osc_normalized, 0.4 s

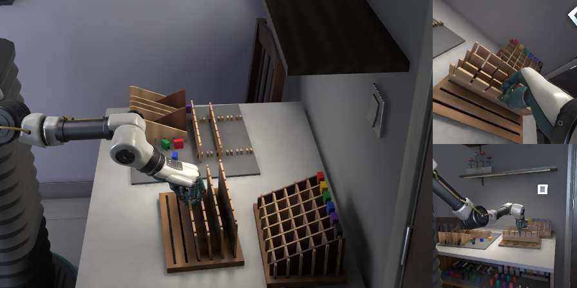R 626 -380 98, 15 4 -99, 99 5 16, 0, tips 15 40 125, 23 54 125, 7 55 125, -10 43 56, -22 42 51. Base. Camera 638 -1688 1067, 4 85 -53, 100 -5 -1

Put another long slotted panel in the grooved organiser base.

[-0.001, 0.001, -0.036, 0.000, -0.011, -0.014, 1.00, 0.000, 0.000, 0.000, 0.000, 0.000, 0.000, 0.000, 0.000, 0.000, 0.000, 0.000, 0.000, 0.000, 0.000, 0.000, 0.000, 0.000, 0.000]
